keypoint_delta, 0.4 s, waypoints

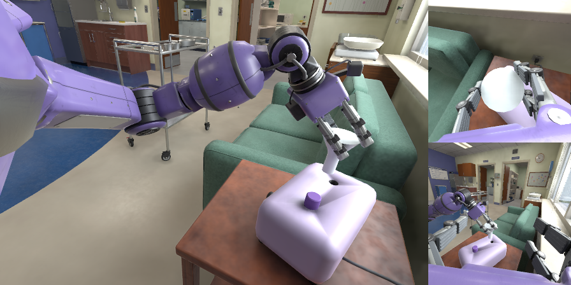R 353 64 177, -3 7 100, 99 15 2, 128. L 303 237 461, 66 75 4, 6 0 -100, 72. Camera 486, 2 49 87, 100 -3 0

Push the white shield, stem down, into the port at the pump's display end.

R500500500 L512500488498499504504500486
